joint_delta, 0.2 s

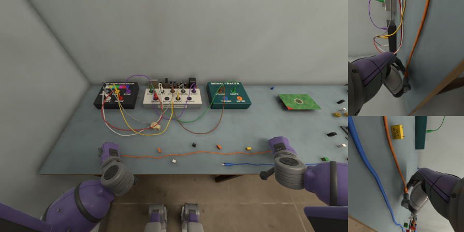R joints 22 82 -56 120 -19 -76 64, 323 -487 810, 3 -79 -62, 100 3 0, 0, tips 17 35 106, 19 58 108, 7 44 65, -10 42 57. L joints 5 38 -35 130 -44 -96 28, 294 310 810, -3 79 -62, -100 -4 -1, 0, tips 17 -35 106, 19 -58 108, 7 -44 65, -10 -41 58. Torso joints 450. Base. Head 0 55. Camera 150 0 1324, 57 0 -82, 0 -100 0

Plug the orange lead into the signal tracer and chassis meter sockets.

R501549510561515475514500t501504498i500495497m500500498r500500499 L502511495559476468488499t501496498i500505498m500500498r500499498 B500500500
